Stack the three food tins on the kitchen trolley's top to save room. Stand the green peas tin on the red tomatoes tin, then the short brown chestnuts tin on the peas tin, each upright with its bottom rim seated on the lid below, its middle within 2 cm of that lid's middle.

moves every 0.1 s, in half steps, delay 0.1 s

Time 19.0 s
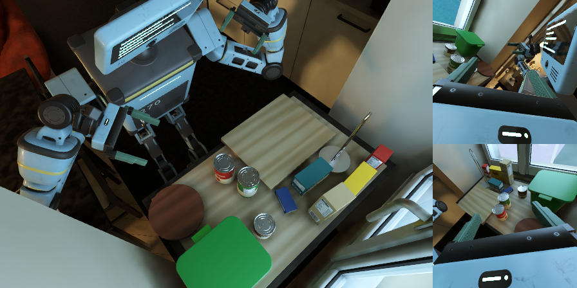C559 R451631337586550489486502401110e367658303 L510618417454508411418458538110e551689468

hold
R513512500501502503500
R532528501502504507500
R552548502502504513500
R570562501502506518500
R580572501504508518500
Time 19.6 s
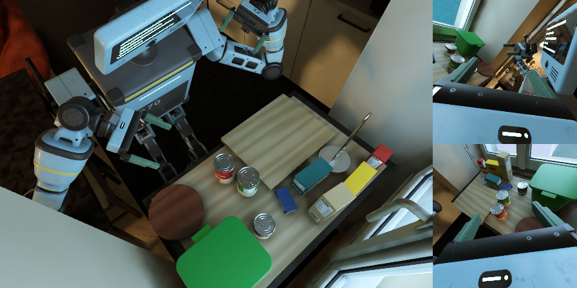C559 R462641337580558487482502402110e377659303 L510618417455508411418458538110e551689468

R582574502506508519500
R580574501505508521500
R580574501503508520500
R580574503503508520500
R580574503503508520500
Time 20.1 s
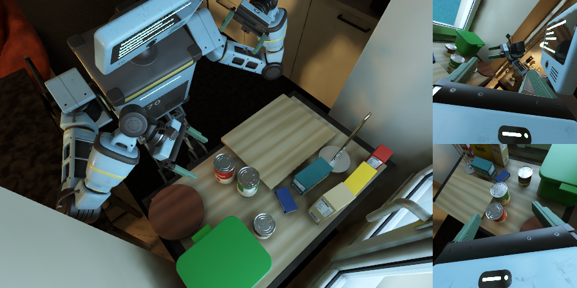C559 R484661337567573484474502403110e398663305 L510618417455508411418458538110e551689468

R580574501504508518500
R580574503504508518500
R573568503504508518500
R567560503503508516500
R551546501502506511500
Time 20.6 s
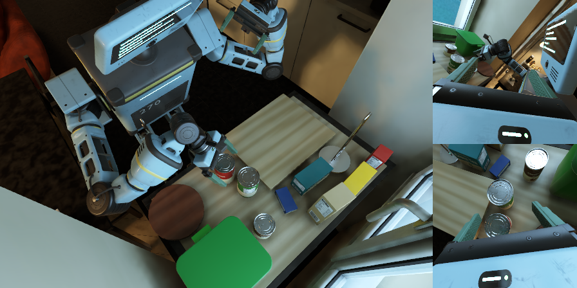C559 R505679338552584482467500406110e416667313 L510618417455508411418458538110e551689468

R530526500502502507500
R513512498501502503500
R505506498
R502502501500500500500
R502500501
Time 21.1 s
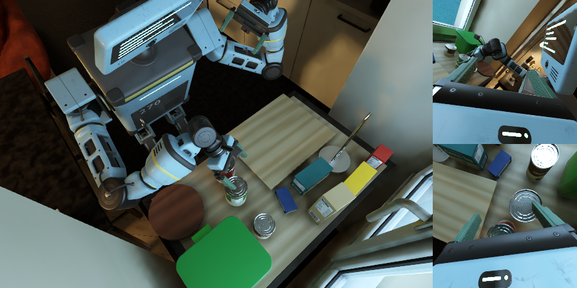C559 R509684338549586482465500406110e420667315 L510618417455508411418458538110e551689468

hold
hold
R498498499500502500500
R488498492500508500500
R477496481500518500500
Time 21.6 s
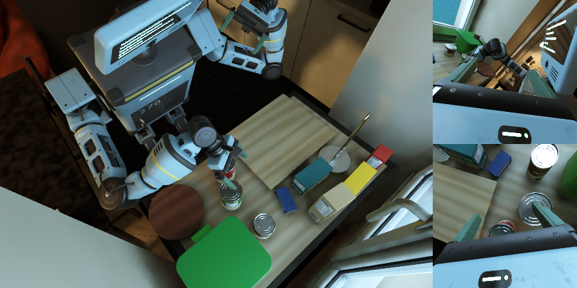C559 R508683337548586481463500407110e420667315 L510618417454508411418458538110e551689468

R465496473502528501500
R458496468500534500500
R460496469500534500500e479486486
R465496473500530500500e478472484
R475496480500520500500e483472488
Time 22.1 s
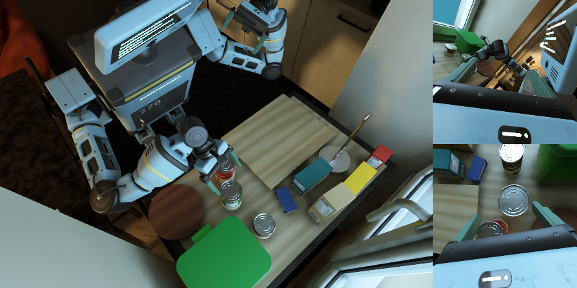C559 R498682329541586468438500421110e414664311 L510618417454508411418458538110e551689468

R485498488499510502500e488480492
R495500496500504500500e492482493
R498500499500502500500e495484496
Re499490497
hold
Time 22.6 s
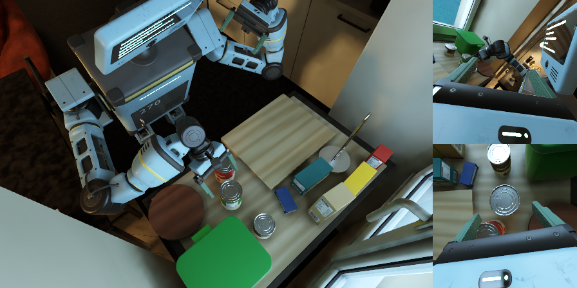C559 R496682328539586466434500425110e412660310 L510618417455508411418458538110e551689468

hold
hold
R509516493
R517532483500500500496
R523544478
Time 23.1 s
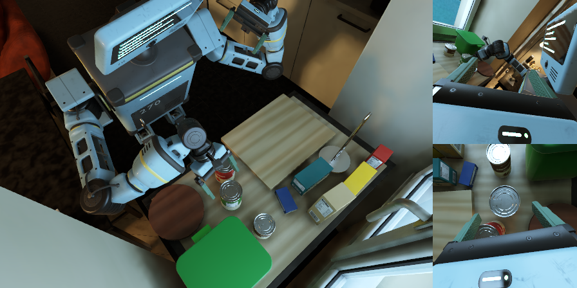C559 R498685326539586466434500425106e412661310 L510618417455508411418458538110e551689468

R525550477500500500495
R523548478
R519542481
R515532488
R509520493
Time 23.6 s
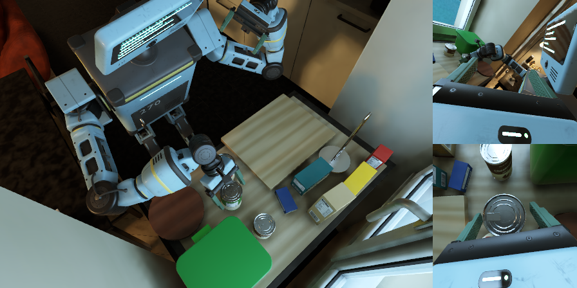C559 R504697321539586466434500425101e413667311 L510618417455508411418458538110e551689468

R504510495
R501506498500500500497
hold
hold
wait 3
R500500500500500500460
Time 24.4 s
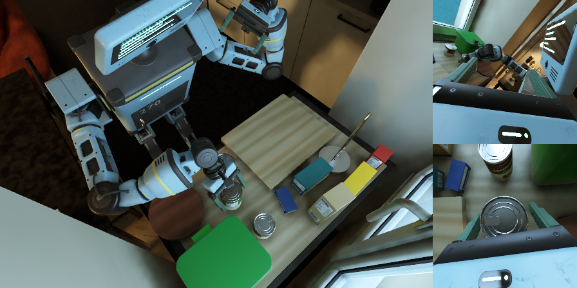C559 R504698320539586466434500425098e413668312 L510618417455508411418458538110e551689468

R500500500500500500460
R500500500500500500466
hold
hold
hold
R500490500
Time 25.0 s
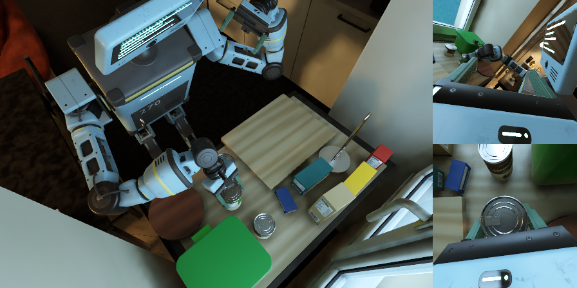C559 R504698320539586466434500425073e413668312 L510618417454508411418458538110e551689468

R502472501500496500500
R502444501500492500500
R501420503500488500500
R501406504500484500500
R500404506500478500500
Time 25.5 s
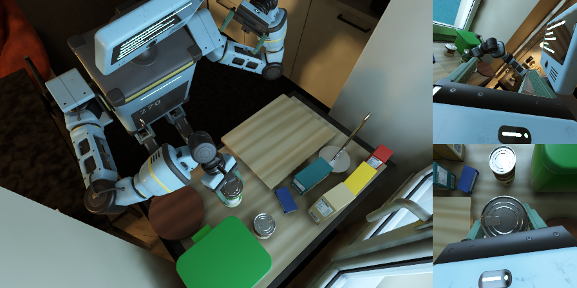C559 R504683321541586470441500419073e414660311 L510618417454508411418458538110e551689468

R500408506500474500500
R500418506501472498500
R500436506501476498500
R501456504498482499500
R501472503498488499500
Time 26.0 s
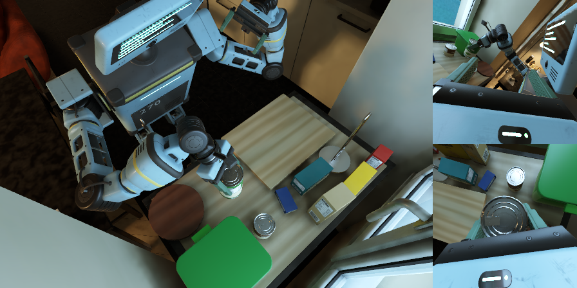C559 R504664322547586480461500408073e414650310 L510618417455508411418458538110e551689468

R501484503500492500500
hold
hold
hold
R494498523
R489500549
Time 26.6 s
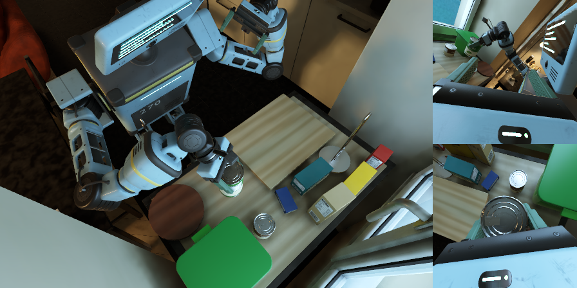C559 R505662323548586481464500407073e414650310 L510618417454508411418458538110e551689468

R485502573
R482504585
R482510585
R484516575
R490526545
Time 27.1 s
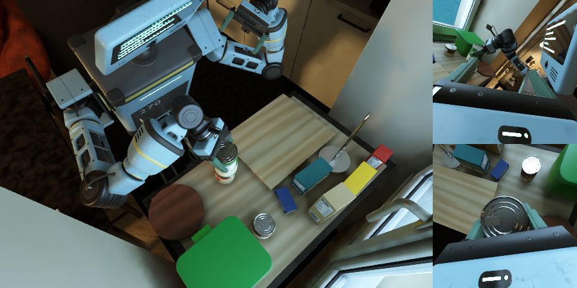C559 R500665343548586481464500407073e419650313 L510618417454508411418458538110e551689468

R496532518
R499528502
R500516500
R500506500
hold
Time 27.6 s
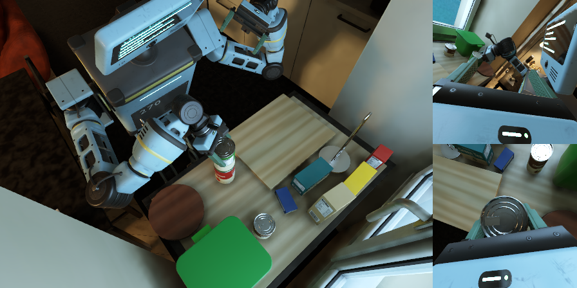C559 R500671347548586481464500407073e419654313 L510618417455508411418458538110e551689468

hold
hold
R500504500500500500525
hold
hold
hold
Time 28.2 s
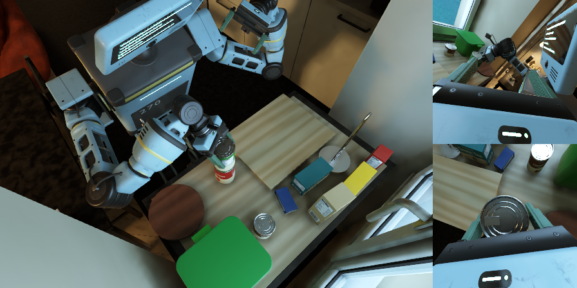C559 R500672347548586481464500407097e419654313 L510618417454508411418458538110e551689468

hold
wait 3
R490476503500500500504 L503500473503500497500
R480448508500500500510e496460499 L509502446505502493500
R469424510e483428494 L512502419508502490500
R459414509501498498500e467416490 L516502402508502488500
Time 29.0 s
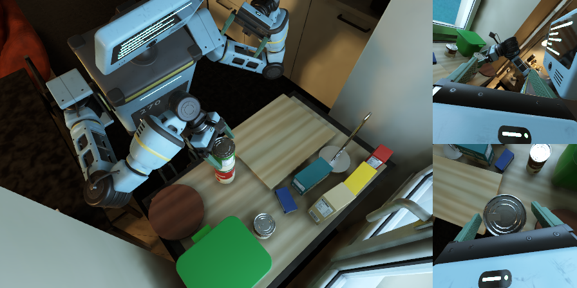C559 R497664348548586481464500407108e417646312 L511618409454512412417460538110e553686466

R439424499498496493500e448438484 L517504392509502486500
R417446487496494488500 L516504389509502486500
R405470475495490485500 L516502391509502486500
R403486468495488483500 L517502393509500486500
R403494468495488483500 L517504392512500485500e497462427
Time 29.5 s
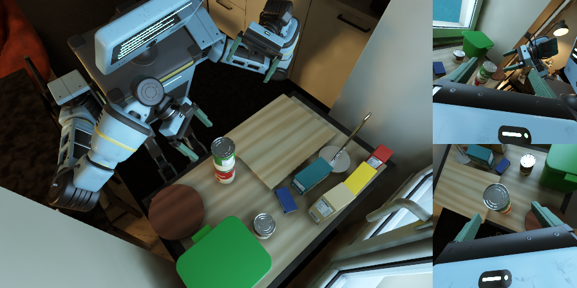C559 R477649346557580482470500405108e395640305 L516619380454526415413467537110e555675450

R407494469495490483500 L517504392512502485500
R428496474496492488500 L517510392509502486500
R453498483496494492500 L517520393509502486500
R479498493 L519532399512502485500
R494500498 L520544401512502483500
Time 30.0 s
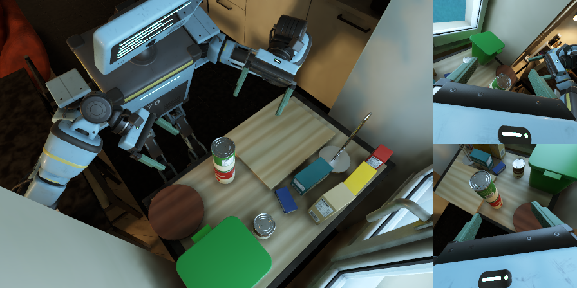C559 R457648340568572484477499403108e372647303 L520623351456540420410475537110e552666432

L518558409510502484500
L513570416510502484500
L512580424512502485500
L513586434512502485497
L512596443510500484500
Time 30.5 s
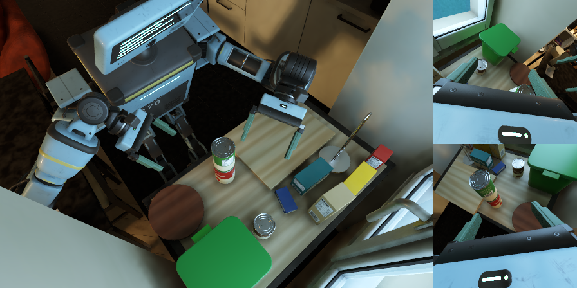C559 R457648340567572484477500403108e372647303 L525641328461555426408485537109e547666422

L512600449509500486500e480530478
L509600450509502486500
L509598450509502486500
L509600452509502486500
L510598453511502487497
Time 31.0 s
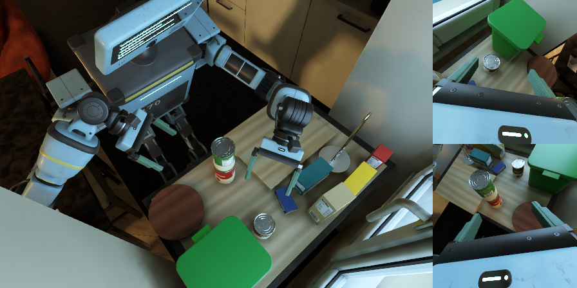C559 R457648339567572484477500403108e372647303 L527668314468566433408493538107e541672416

L511588457509502486500
L507576462508502488500
L504552476505500493500
L502528488501500496500
L502512494501500498500
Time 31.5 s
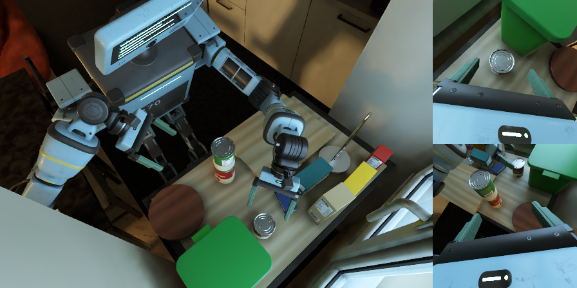C559 R457648339567572484477500403108e372647303 L529688304473574438408500539104e536674410

L501506496
hold
hold
hold
L499522496
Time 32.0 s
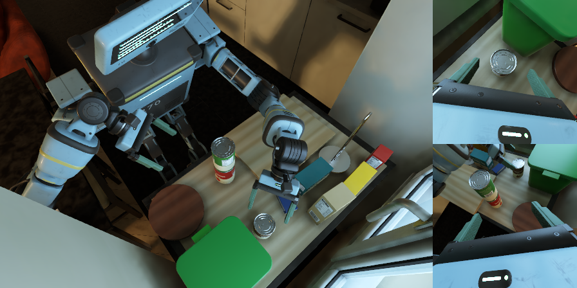C559 R457648340567572484477500403108e372647303 L529689304473574438408500539104e535674410

L498542487500500500497
L493556478
L490556473501500498493
L489556471
L488548468500500500496
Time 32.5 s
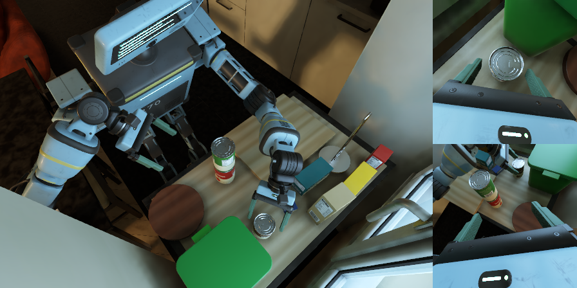C559 R457648340567572484477500403108e372647303 L528703298474574439408500540094e530677406

L490534475
L493520483
L497510490
L497506497
hold
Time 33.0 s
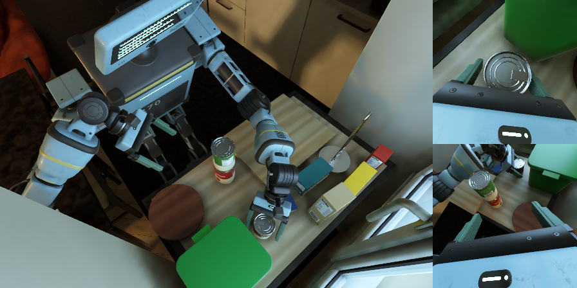C559 R457648340567572484477500403108e372647303 L526709293474574439408500540090e526677402

hold
hold
L502500501500500500460
L501500498500500500460
L501500498500500500462
hold
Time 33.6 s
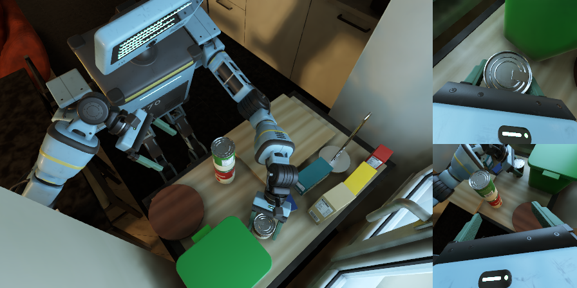C559 R457648340567572484477500403108e372647303 L526709293474574439408500540066e526677402

hold
hold
L501488503500498500500
L504468508
L506440513500498500500
L508418520500496500500
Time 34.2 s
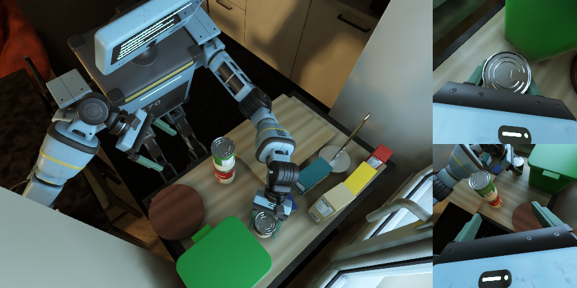C559 R457648339567572484477500403108e372647303 L527702295474575438408500538065e528675403

L509404522500494500500e523474513
L508402524500494500500
L504402525500492500500
L496404528500488500500
L485408535500484500500
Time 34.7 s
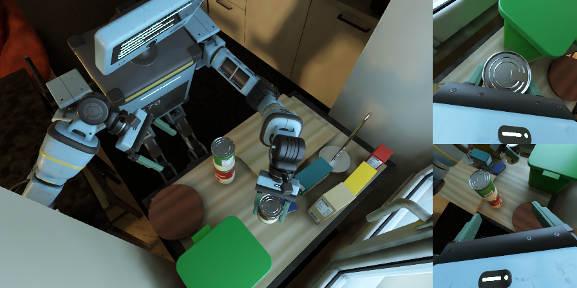C559 R457648339567572484477500403108e372647303 L528676302480575436405500531065e535667407

L474414542499480502500
L465420545499476502500
L457426548500474500500
L450434550500472500500
L450436550500472500500e498476495
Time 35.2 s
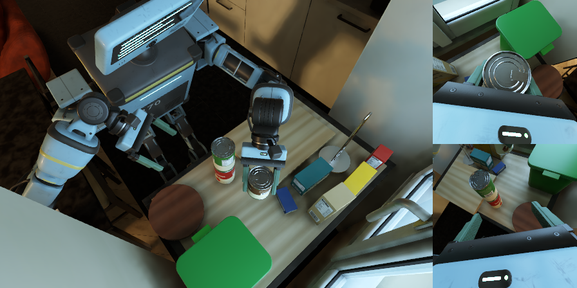C559 R457648339567572484477500403108e372647303 L518655314495574433400500508065e539660410

L457446542502476501500
L465458532502482501500
L477474522502488501500
L487484512500492500500
L494494504
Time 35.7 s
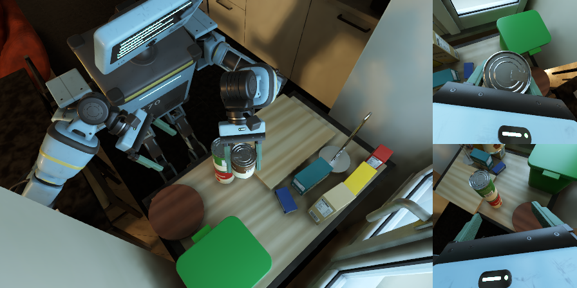C559 R457648340567572484477500403108e372647303 L510645322506574433400500492065e538655408

L497498501
L500498500
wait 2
L489500519
L474502542
L463502561e524490528
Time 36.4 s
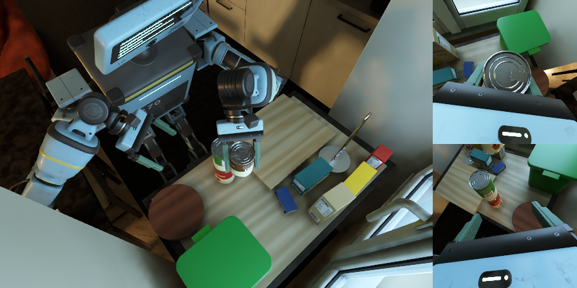C559 R457648339567572484477500403108e372647303 L508645325506574433400500491065e539656409

L455504573e535470540
L456510576e531470539
L460518564e526478535
L476526538e518494526
L490534516
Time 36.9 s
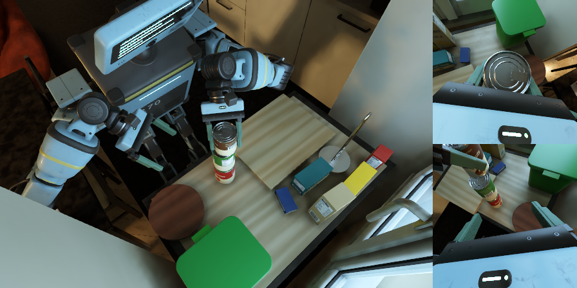C559 R457648340567572484477500403108e372646303 L498649343506574433400500491065e546651418

L499530504
L500518500
hold
L500502500
hold
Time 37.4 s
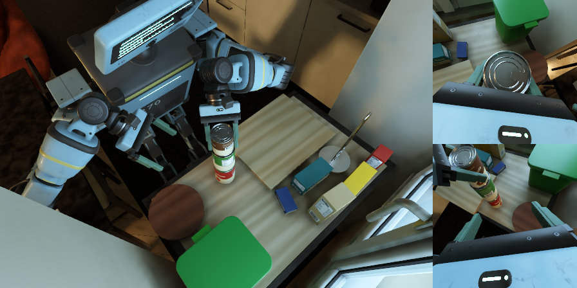C559 R457648340567572484477500403108e372647303 L497654344506574433400500492065e547653419

hold
L500502500500500500525
hold
hold
hold
hold
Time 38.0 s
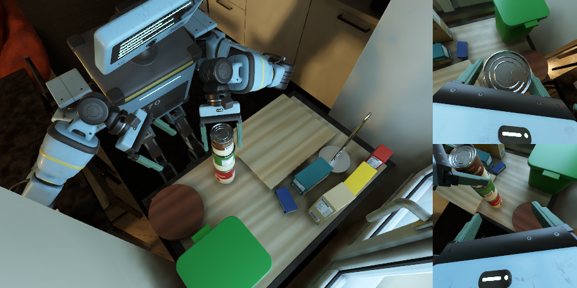C559 R457648340567572484477500403108e372647303 L497654344506574434400500492090e547653419

hold
L500492506500500500503
L500476519
L497454533500500500509e511456517
L494434547e513436524
L493426555500500500507e511420534
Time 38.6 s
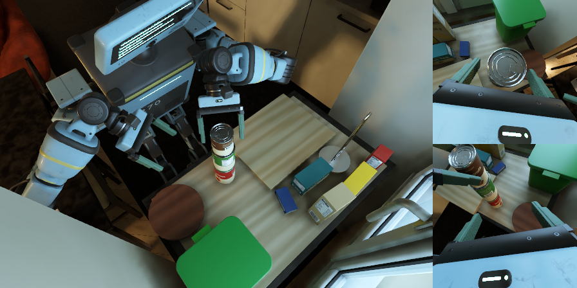C559 R457648339567572484477500403108e372647303 L497645350506574433400500492100e548645422

L495426556e511424540
L497438545e507438534
L497458531e502452530
L498478516e504468525
L500488506
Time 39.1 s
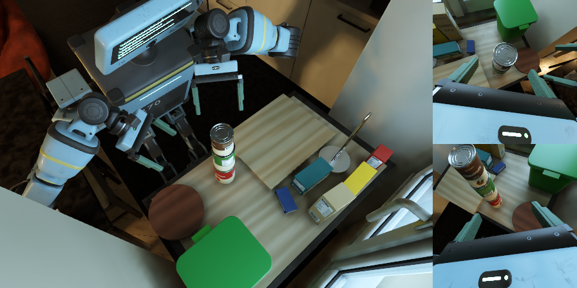C559 R457648339567572484477500403108e372647303 L496631361506574433400500491107e550629431

hold
hold
L500500500
hold
hold
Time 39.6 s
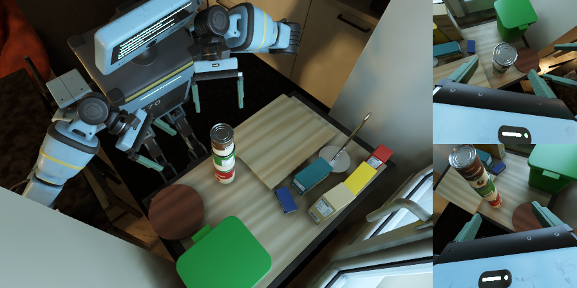C559 R457648340567572484477500403108e372647303 L496631361506574434400500491107e550629431

hold
hold
hold
hold
hold
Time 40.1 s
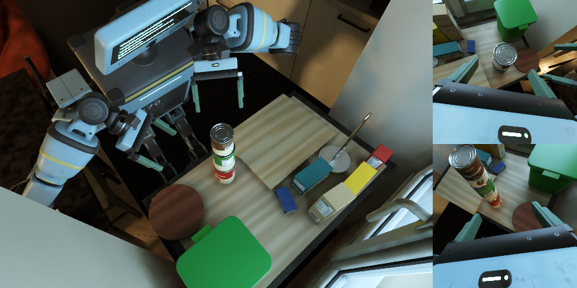C559 R457648340567572484477500403108e372647303 L496631361506574433400500491107e550629431

done
